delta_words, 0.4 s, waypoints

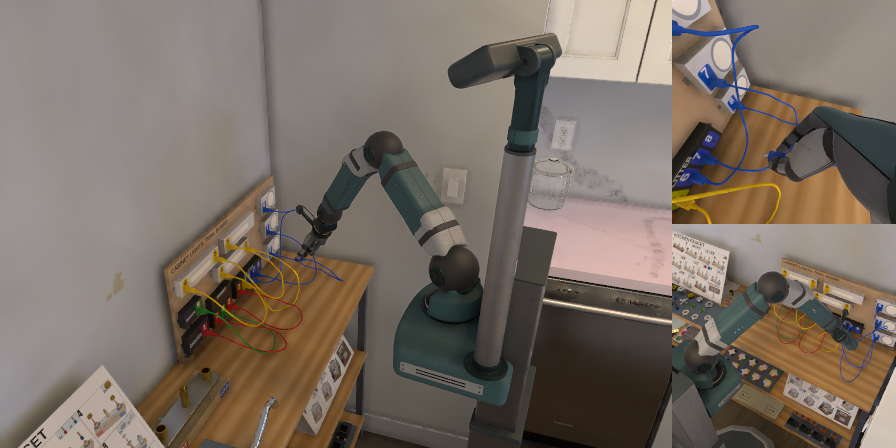R -113 967 1606, -62 78 -14, 36 43 82, 1, tips 16 35 124, 16 58 124, 7 45 63. Camera 1940, 0 47 89, 100 0 0

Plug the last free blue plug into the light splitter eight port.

R left 89 down 35 away 28 tipnear 6 tipright 1 close 1t501515495i502486494m500499500
